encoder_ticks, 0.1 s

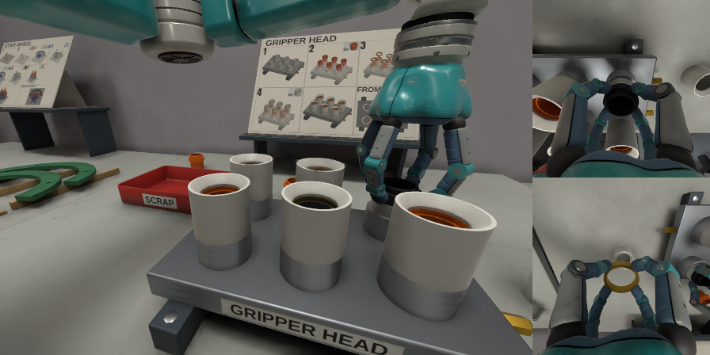R joints 88 49 -64 103 97 -97 10, 441 -144 182, 1 0 -100, 45 89 1, 43, tips 0 -27 123, 27 0 122, 0 29 123, -29 0 123. L joints 86 32 -68 98 -91 94 55, 426 50 119, 0 -1 -100, 89 -45 0, 43, tips 0 27 123, 27 0 123, 0 -30 123, -29 0 123. Torso joints 404. Base. Head 34 21. Camera 155 52 216, 78 52 -35, 56 -83 0
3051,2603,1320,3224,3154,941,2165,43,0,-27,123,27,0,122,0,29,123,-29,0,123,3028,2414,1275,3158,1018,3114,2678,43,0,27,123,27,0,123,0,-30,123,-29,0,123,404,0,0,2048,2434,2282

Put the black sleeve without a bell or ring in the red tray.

3051,2603,1321,3224,3155,941,2165,28,0,-12,117,8,2,114,-4,4,112,-4,2,112,3031,2416,1277,3159,1021,3117,2679,28,0,9,115,5,0,112,0,-4,112,-4,0,111,404,0,0,2048,2434,2282
